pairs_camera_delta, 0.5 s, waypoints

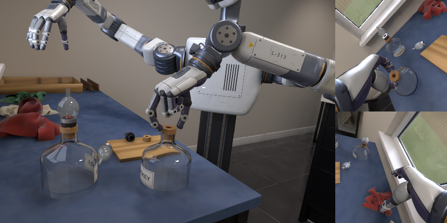R -362 -209 797, -7 97 25, -26 22 -94, 96, tips 15 -12 123, 21 106 124, 4 106 125, -13 107 122, -28 104 102. L 4 29 577, -7 96 26, 95 -2 32, 37, tips 15 -21 124, 24 -74 126, 6 -72 124, -10 -42 58, -22 -41 52. Base. Camera 1126, 7 -97 -25

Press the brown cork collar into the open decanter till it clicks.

R: position x=+0 y=+0 z=+0 | L: position x=+0 y=-4 z=-1 rotation rx=-0.7 ry=+0.0 rz=-0.1 grip=+1 thumb thumb_x=+0 thumb_y=-1 thumb_z=+0 index index_x=+0 index_y=+0 index_z=+0 middle middle_x=+0 middle_y=-1 middle_z=+1 ring ring_x=+0 ring_y=+2 ring_z=+8 little little_x=+1 little_y=+1 little_z=+5 | base forward=+0 left=+0 turn_left=+0.0
